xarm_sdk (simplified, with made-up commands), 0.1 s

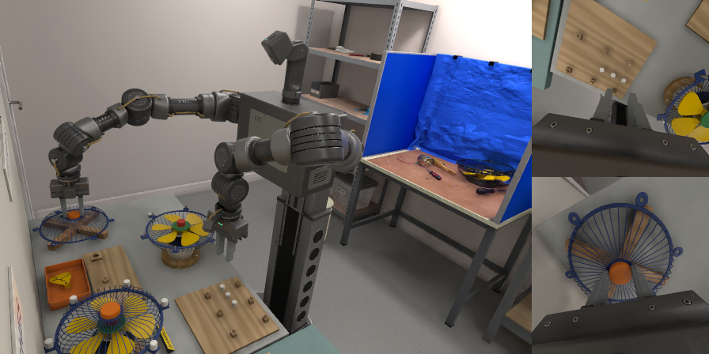R 676 -352 74, 0 0 -100, -96 29 0, 38. L 439 200 157, 0 0 -100, 13 -99 0, 28. Base. Camera 927 823 768, -63 -65 -42, -75 66 11
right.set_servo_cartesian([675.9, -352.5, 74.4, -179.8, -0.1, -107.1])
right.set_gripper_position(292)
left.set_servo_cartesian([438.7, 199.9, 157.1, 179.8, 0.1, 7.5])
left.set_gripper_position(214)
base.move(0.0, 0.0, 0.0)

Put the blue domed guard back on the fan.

right.set_servo_cartesian([676.0, -352.5, 74.2, -179.7, -0.1, -107.1])
right.set_gripper_position(218)
left.set_servo_cartesian([437.7, 225.1, 132.9, 179.8, 0.2, 32.5])
